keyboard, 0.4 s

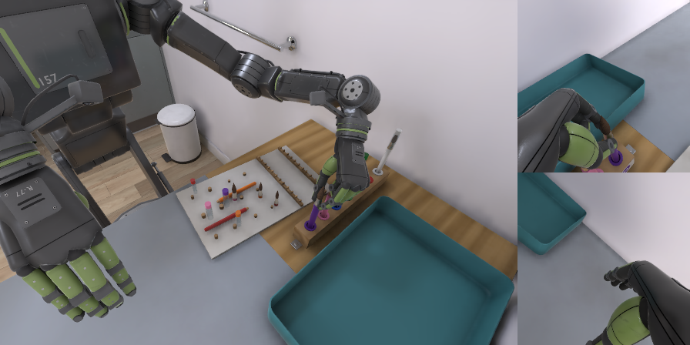R -196 325 151, 0 100 0, 70 0 -71, 96, tips 15 -12 123, 21 106 124, 4 106 125, -13 107 122, -28 104 102. L 137 426 326, -41 90 -14, -26 2 96, 0, tips 18 -37 124, 16 -59 125, 6 -45 63, -10 -43 56, -21 -41 51. Base. Camera 570, 2 73 69, 100 -2 0

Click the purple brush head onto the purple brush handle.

R> w1 L> d1 r11 w1 z16 thumb -2 18 2 index -2 -16 2 middle 0 2 3 ring 0 1 4 little 0 1 3
